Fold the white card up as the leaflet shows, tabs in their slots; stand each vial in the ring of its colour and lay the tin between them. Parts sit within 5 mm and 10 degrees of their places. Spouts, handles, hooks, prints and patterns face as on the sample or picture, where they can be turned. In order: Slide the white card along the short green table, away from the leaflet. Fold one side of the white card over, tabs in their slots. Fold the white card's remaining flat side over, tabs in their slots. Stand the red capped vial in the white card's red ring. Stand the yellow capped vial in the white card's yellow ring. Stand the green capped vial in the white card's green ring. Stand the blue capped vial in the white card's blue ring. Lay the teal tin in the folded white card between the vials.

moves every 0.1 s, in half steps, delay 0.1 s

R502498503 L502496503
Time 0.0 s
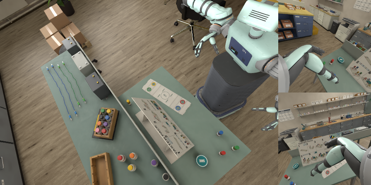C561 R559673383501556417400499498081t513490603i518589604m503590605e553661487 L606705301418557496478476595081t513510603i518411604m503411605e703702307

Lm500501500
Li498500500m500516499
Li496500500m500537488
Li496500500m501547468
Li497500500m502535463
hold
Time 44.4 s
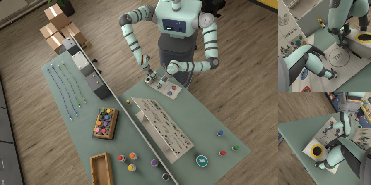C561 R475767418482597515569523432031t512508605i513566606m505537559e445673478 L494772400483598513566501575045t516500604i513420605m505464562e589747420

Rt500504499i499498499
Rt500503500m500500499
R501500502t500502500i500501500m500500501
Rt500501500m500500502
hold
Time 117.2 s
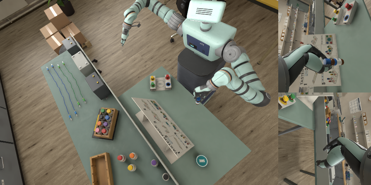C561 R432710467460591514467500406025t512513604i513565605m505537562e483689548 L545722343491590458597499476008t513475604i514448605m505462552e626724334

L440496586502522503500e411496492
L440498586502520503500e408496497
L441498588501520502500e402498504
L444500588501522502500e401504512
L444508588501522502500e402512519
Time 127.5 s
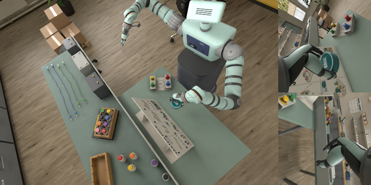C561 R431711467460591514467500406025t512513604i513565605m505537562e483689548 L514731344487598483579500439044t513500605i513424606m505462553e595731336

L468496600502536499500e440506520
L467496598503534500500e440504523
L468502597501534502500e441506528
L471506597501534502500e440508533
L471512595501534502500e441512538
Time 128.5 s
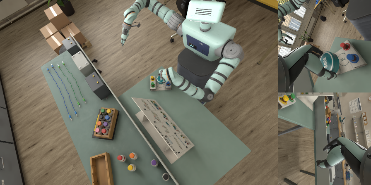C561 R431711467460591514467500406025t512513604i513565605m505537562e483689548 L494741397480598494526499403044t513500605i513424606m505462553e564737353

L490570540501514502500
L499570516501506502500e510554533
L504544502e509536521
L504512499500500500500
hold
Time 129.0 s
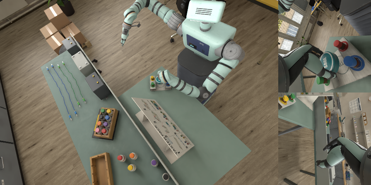C561 R431711467460591514467500406025t512513604i513565605m505537562e483689548 L492757404479598496517500402044t513500605i513424606m505462553e562749363

hold
hold
hold
L503496498
hold
L503496498
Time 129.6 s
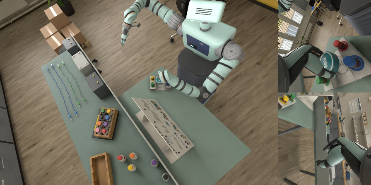C561 R431711467460591514467500406025t512513604i513565605m505537562e483689548 L492757404480598496517500402044t513500605i513424606m505462553e562749363

hold
hold
L504504502500500503500
L504512502498500504500
L504520502497500502500
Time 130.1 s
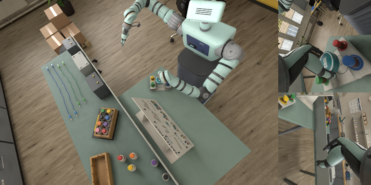C561 R431711467460591514467500406025t512513604i513565605m505537562e483689548 L492758404478598496517500402044t513500605i513424606m505462553e563750363

L504526502
L503532500
L503532500
L503526500
L503520500
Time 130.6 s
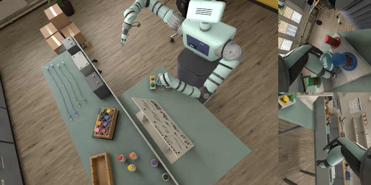C561 R431711467460591514467500406025t512513604i513565605m505537562e483689548 L492767404478597495517499402044t513500605i513424606m505462553e566755365

hold
hold
hold
L502500499t500493501i500506501
Lt500499500i500501500
Lt500501500i500499500
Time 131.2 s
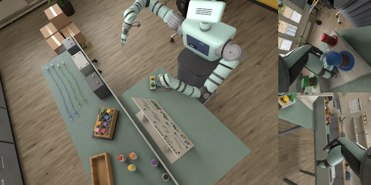C561 R431711467460591514467500406025t512513604i513565605m505537562e483689548 L492770404478597495517499402044t513500605i513423606m505462553e566757366

L504498499t500502500i500499500
Lt500502500i500498500
L503492500t500502500i500498500
L503464500t500507499i500492499m500501503e488486497
L503432500t500507499i500491499m500501506
L503410500m500501506
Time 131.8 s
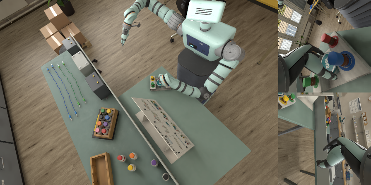C561 R431711467460591514467500406025t512513604i513565605m505537562e483689548 L493767404478597495517499402052t513505604i513418605m505463554e566756365

L507400500m500500505
L520402497t500501500m500500504
L541412494i500498499e500450467
L571442491
L592474488
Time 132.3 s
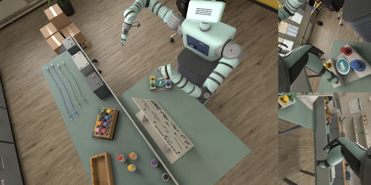C561 R431711467460591514467500406025t512513604i513565605m505537562e483689548 L499740403477597495517499402059t513510603i513414605m505464562e564738354

L593490487
L580498489
L548500494
hold
hold
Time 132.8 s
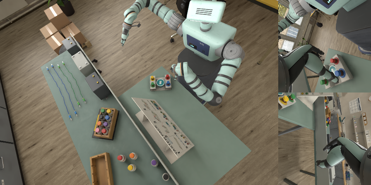C561 R432710467460591514467500406025t512513604i513565605m505537562e483689548 L517738401477597495518499402059t513511603i513415605m505464562e575739346

hold
hold
hold
hold
hold
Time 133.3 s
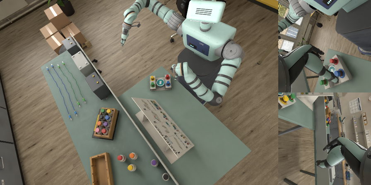C561 R431711467460591514467500406025t512513604i513565605m505537562e483689548 L517739401478597495517499402059t513511603i513415605m505464562e575739346

hold
hold
hold
hold
hold
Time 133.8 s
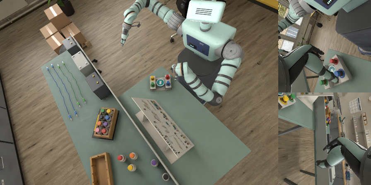C561 R431711467460591514467500406025t512513604i513565605m505537562e483689548 L517739401478597495517499402059t513511603i513415605m505464562e575739346

hold
hold
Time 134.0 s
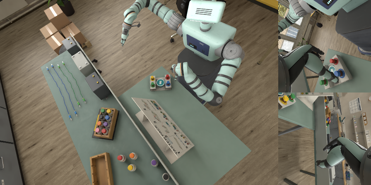C561 R431711467460591514467500406025t512513604i513565605m505537562e483689548 L517739401478597495517499402059t513511603i513415605m505464562e575739346

hold
hold
hold
hold
hold
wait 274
done
